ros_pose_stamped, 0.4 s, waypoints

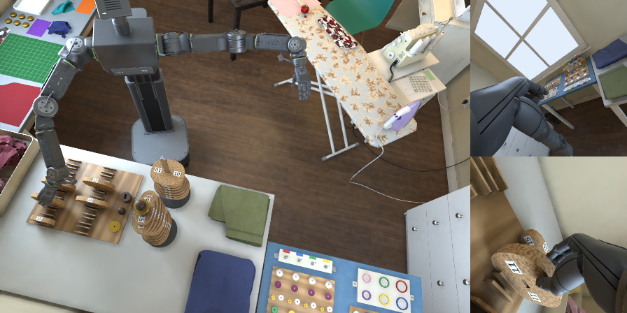R 646 -463 123, -18 -46 -87, 93 -37 0, 17, tips 13 22 104, 18 52 105, 3 52 105, -10 52 102, -23 48 92. L 400 755 490, 30 3 -95, -95 -9 -30, 81, tips 13 10 103, 18 -89 104, 3 -90 105, -11 -90 102, -24 -88 86. Base. Camera 1174 250 1569, -40 14 -90, 16 98 8
right_pose: {position: {x: 0.6462, y: -0.4634, z: 0.1234}, orientation: {x: 0.798, y: 0.545, z: -0.213, w: 0.144}}
right_gripper: {position: 0.0169}
right_thumb: {thumb_x: 0.0126, thumb_y: 0.0222, thumb_z: 0.1044}
right_index: {index_x: 0.0180, index_y: 0.0516, index_z: 0.1053}
right_middle: {middle_x: 0.0028, middle_y: 0.0518, middle_z: 0.1054}
right_ring: {ring_x: -0.0102, ring_y: 0.0519, ring_z: 0.1019}
right_little: {little_x: -0.0226, little_y: 0.0479, little_z: 0.0922}
left_pose: {position: {x: 0.3999, y: 0.7554, z: 0.4904}, orientation: {x: -0.729, y: 0.667, z: -0.104, w: 0.112}}
left_gripper: {position: 0.0806}
left_thumb: {thumb_x: 0.0127, thumb_y: 0.0103, thumb_z: 0.1033}
left_index: {index_x: 0.0177, index_y: -0.0890, index_z: 0.1043}
left_middle: {middle_x: 0.0033, middle_y: -0.0895, middle_z: 0.1052}
left_ring: {ring_x: -0.0105, ring_y: -0.0901, ring_z: 0.1021}
left_little: {little_x: -0.0237, little_y: -0.0879, little_z: 0.0857}
base: {forward: 0.0000, left: 0.0000, turn_left: 0.000}

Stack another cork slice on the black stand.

right_pose: {position: {x: 0.6414, y: -0.4444, z: 0.1740}, orientation: {x: 0.825, y: 0.519, z: -0.189, w: 0.116}}
right_gripper: {position: 0.0020}
right_thumb: {thumb_x: 0.0145, thumb_y: 0.0423, thumb_z: 0.0981}
right_index: {index_x: 0.0173, index_y: 0.0408, index_z: 0.1014}
right_middle: {middle_x: 0.0034, middle_y: 0.0460, middle_z: 0.1031}
right_ring: {ring_x: -0.0107, ring_y: 0.0492, ring_z: 0.1010}
right_little: {little_x: -0.0227, little_y: 0.0483, little_z: 0.0922}
left_pose: {position: {x: 0.3994, y: 0.7557, z: 0.4903}, orientation: {x: -0.729, y: 0.667, z: -0.104, w: 0.112}}
base: {forward: -0.0001, left: 0.0001, turn_left: 0.000}
